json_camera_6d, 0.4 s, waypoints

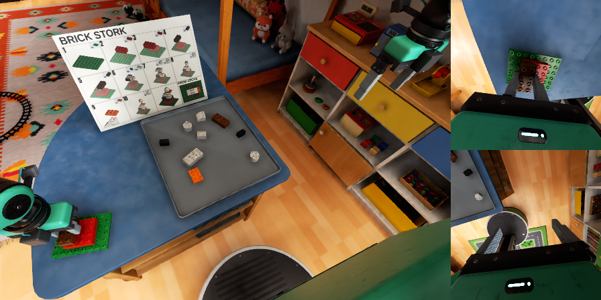R 369 -147 497, -8 56 83, 92 -27 27, 110. L -385 196 502, -8 55 83, 98 -11 17, 31. Base. Camera 607, 8 -56 -83
{"right": {"position": [0.369, -0.147, 0.497], "rotation": [-0.374, -0.784, 0.496, 0.924, -0.272, 0.268], "gripper": 0.110}, "left": {"position": [-0.385, 0.196, 0.502], "rotation": [-0.189, -0.826, 0.532, 0.978, -0.111, 0.174], "gripper": 0.031}, "base": [0.000, 0.000, 0.000]}

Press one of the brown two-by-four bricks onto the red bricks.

{"right": {"position": [0.369, -0.147, 0.497], "rotation": [-0.374, -0.783, 0.496, 0.924, -0.271, 0.268], "gripper": 0.110}, "left": {"position": [-0.386, 0.201, 0.507], "rotation": [-0.188, -0.826, 0.532, 0.978, -0.111, 0.174], "gripper": 0.020}, "base": [0.000, 0.000, 0.000]}
